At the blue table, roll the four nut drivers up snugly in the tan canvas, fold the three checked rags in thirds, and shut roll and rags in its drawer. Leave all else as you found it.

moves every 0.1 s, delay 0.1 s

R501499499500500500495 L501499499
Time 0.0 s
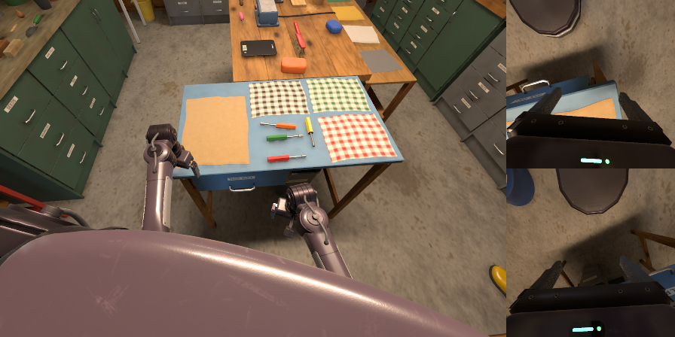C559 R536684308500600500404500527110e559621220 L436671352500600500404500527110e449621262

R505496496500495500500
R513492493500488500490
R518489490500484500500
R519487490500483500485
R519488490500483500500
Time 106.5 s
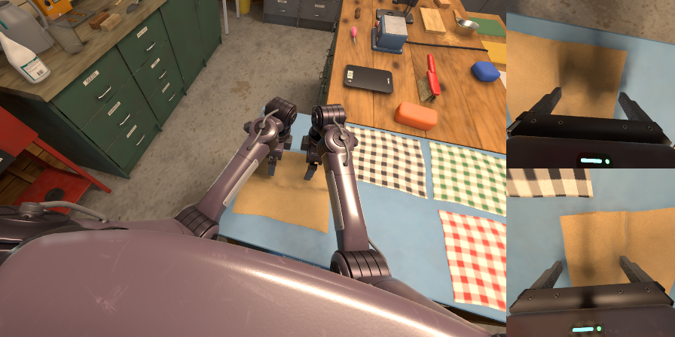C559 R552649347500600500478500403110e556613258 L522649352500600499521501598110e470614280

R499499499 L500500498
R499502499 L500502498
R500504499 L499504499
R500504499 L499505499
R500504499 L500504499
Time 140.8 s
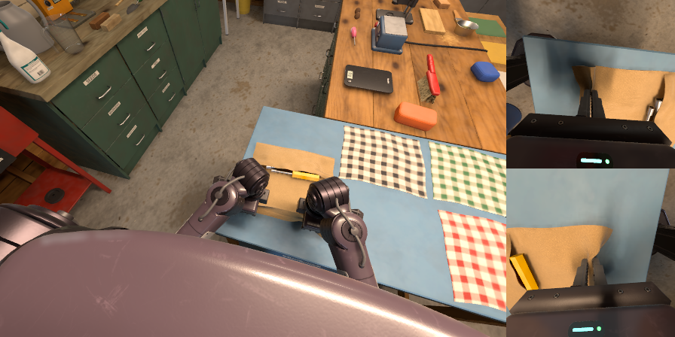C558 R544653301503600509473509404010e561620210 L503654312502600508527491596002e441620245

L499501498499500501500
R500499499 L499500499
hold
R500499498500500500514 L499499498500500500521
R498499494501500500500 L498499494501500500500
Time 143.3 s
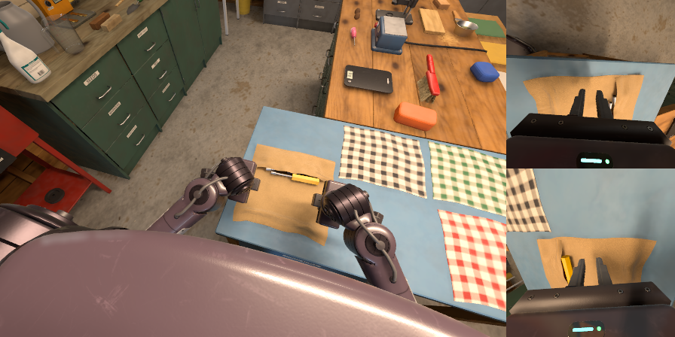C558 R556645311511593535474537411020e580616207 L500646327510593535527463589020e425617252

R511510518488500504486 L508510519488500504486
R510509517488500504500 L507509519488500504500
R509509516488500503500 L507508517488500504495
R508508515490500502492 L506507515490500503500
R507507513492500502500 L505508513492500502500
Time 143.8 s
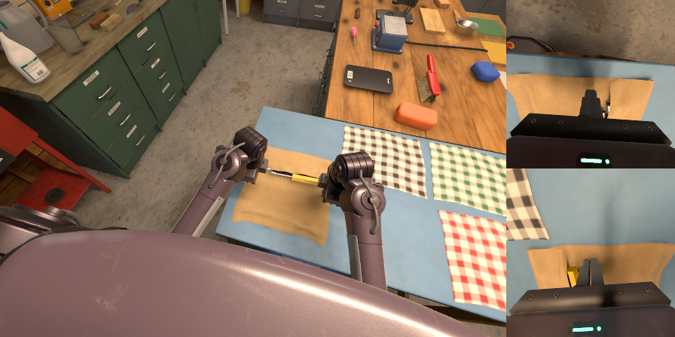C559 R562651320503599512472513405000e558621224 L504651337503599512529487595000e451621258

R504507510494500502500 L503507510494500502500
R502506508495500501500 L502506508495499501500
R503506508496500501500 L502506509496500501500
R503505509497500501500 L503505510497500501500
R503502512 L503502512
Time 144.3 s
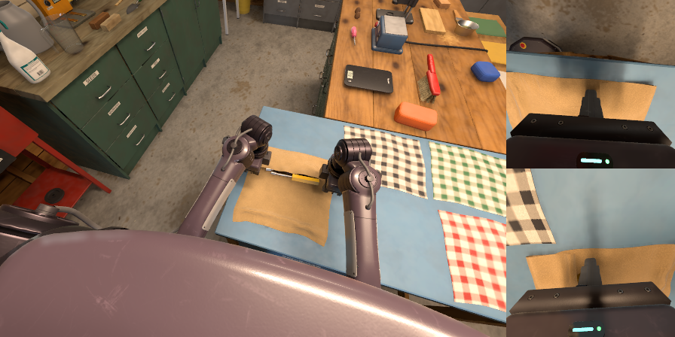C559 R564655326500600501472501404000e556620237 L506655344500600501529499596000e460620266

R504500515 L504500514
R504499515 L504499515
R505499515 L504499515
R505499515 L505499515
R504499516 L505499515
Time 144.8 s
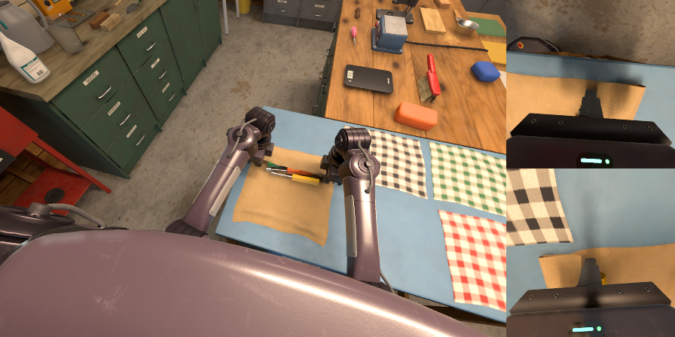C559 R567656335500600500472500404000e557618245 L509656352500600500529500596000e464617274

R504499516 L504499515
R505499515 L504499515
R505499515 L504499516
R504498515 L504499516
R504498515 L504498515
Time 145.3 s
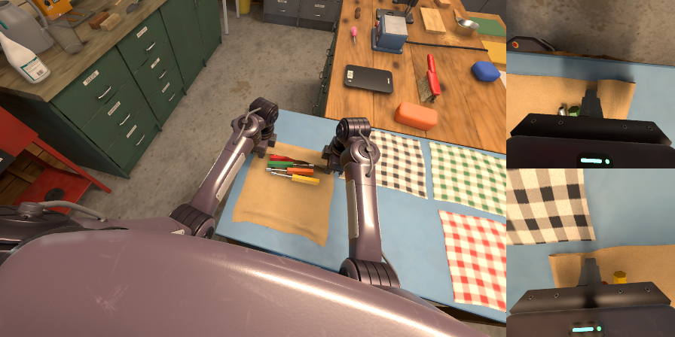C559 R569656344500600500472500404000e559615253 L511656361500600500529500596000e467614282

R504498515502500499500 L505497515502500500500
R504497515504500499500 L505497515504500499500
R505496516505500499500 L504496516505500498500
R505495516506500498500 L504495516506500498500
R505495516506500498500 L504495516506500498500
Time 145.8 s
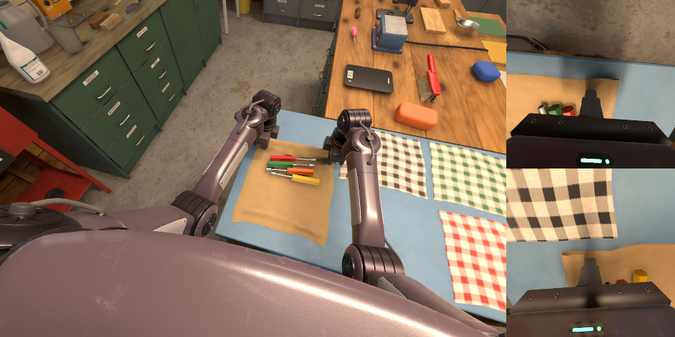C559 R572655353501600506472506404000e562612260 L514655370502600506529494596000e469610288

R505495516506500498500 L504496516506500498500
R504494516506500498500 L505495516506500498500
R504495516505500499500 L505494516505500499500
R505494516505500499500 L505493516505500499500
R505493515505500499500 L504493516505500498500
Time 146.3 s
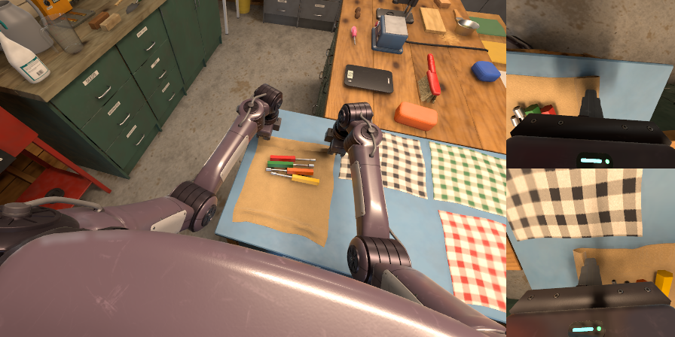C559 R575652363504599516472517405000e564609263 L517652380504599516528483594000e468608293

R504493515505500498500 L504494515505500498500
R504493515505500498500 L504493515505500499500
R504494514505500499500 L504494514505500499500
R503496508 L502496508
hold
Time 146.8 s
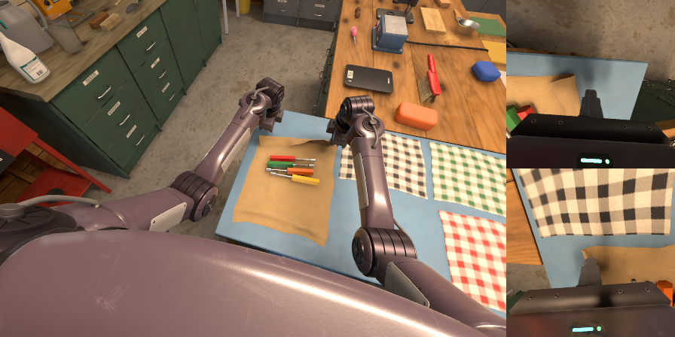C559 R577649371507597525472526407000e566606267 L519649389507597525528474593000e469604297

hold
hold
R499499499
L500499499
hold
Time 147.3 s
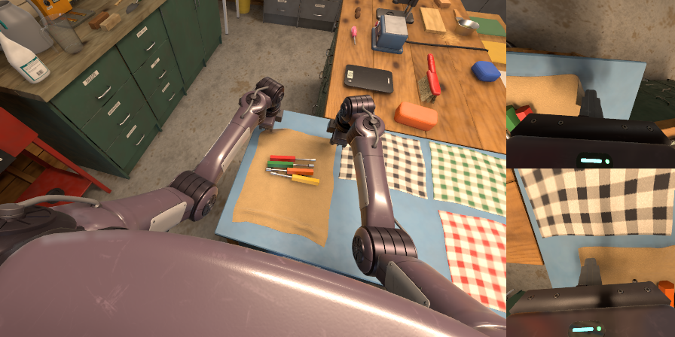C559 R578649371507597525473526407000e567606267 L519649389507597525528474593000e469604297

R499497497499500500518 L500496500500500500518
R495490492496500501500 L500485504
R489485487493500502530 L499476507500500499528
R483486482493499501500 L496479502499501500500
R479491478494498501527 L493485496498500501536
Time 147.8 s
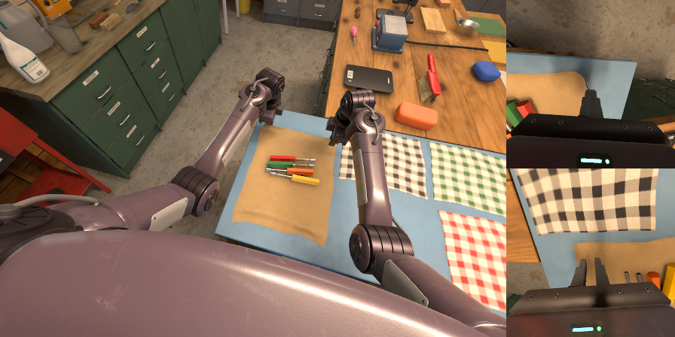C559 R574645368505598518472519406022e565605268 L519643391508597525528474593004e470602299

R477494476495497501500 L492489491497500501500
R477496476495497501511 L492491488497500501518
R477497476495497501500 L492492487497500501500
R477497476496497501509 L493493488497500501509
R477498477496497501500 L493496487496498501500
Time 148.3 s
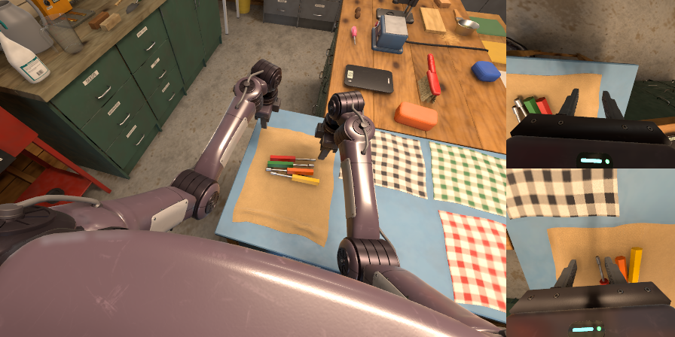C559 R562642355503600509477509403060e559610263 L515637386506598519528480594051e470603298

R477500477496497501504 L493498484496496501510
R478502477496497501500 L493500482496492501500
R477503476497497501505e497506488 L493502480495490501509
R477503477497496501500e500506487 L493504479495489501500
R480505479498496500500e500505489 L494506479495490501503
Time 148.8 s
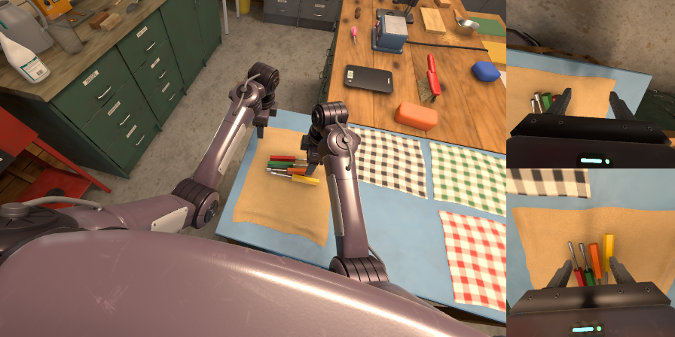C559 R550643344501600503482503402071e555614255 L512637378503599513518487597072e470606294

R486508485498498500500e500504492 L496505484494493501500
R492511491 L498504490494496500500
R497513496 L499503495495498500500
R500511498 L499502496496500500500
R500506499
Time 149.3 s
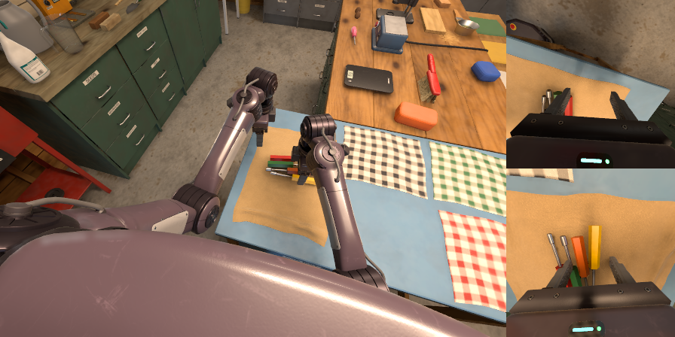C559 R543649337501600500486500401071e555616250 L510640371501600502506498600075e470608291

L499500498499500501500
hold
L500499499
hold
R501502498500499500500
R501504497500498500500
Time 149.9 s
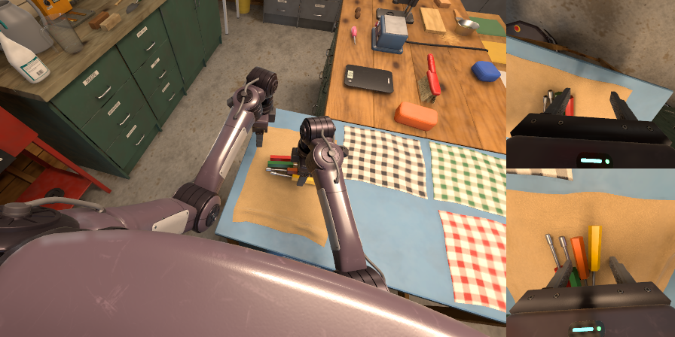C559 R543650337500600500486500401071e555616250 L510640371500600500507500600075e471607292

R501504497500498500500
R501504498
R500505499
R500505499
R500505499
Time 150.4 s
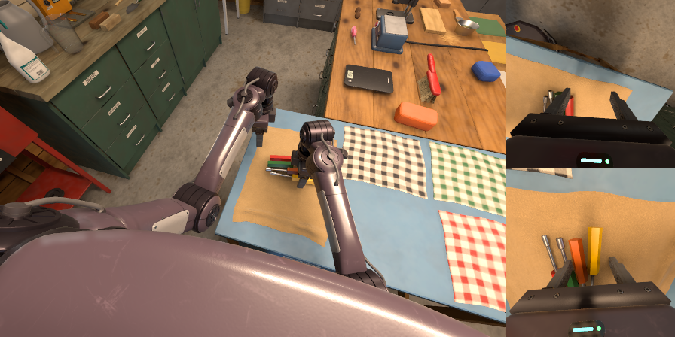C559 R544653337500600500488500401071e555617249 L510640371500600500507500600075e471607292

R500505499
R500505499
hold
hold
hold
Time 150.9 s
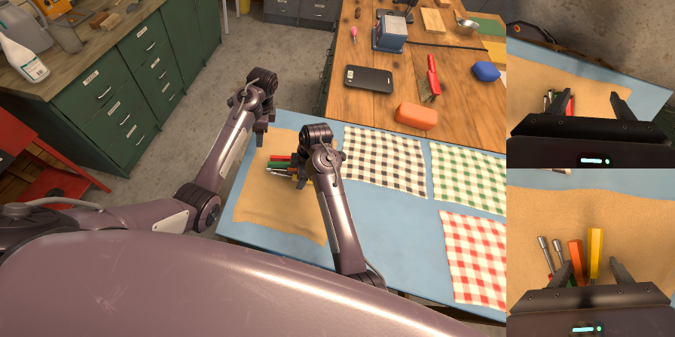C559 R544655337500600500488500401071e555617248 L510640371500600500507500600075e471607292

R500499499500500500496
hold
hold
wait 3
R500499499500500500494
R500499500
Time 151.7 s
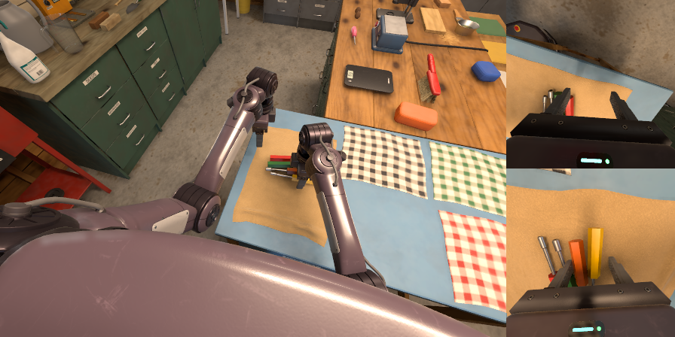C559 R544655337500600500489500401067e555617248 L510640371500600500507500600075e471607292

R500499502500500500494
R500500503
R500500502500500500495
R501499502
R501499502500500500494
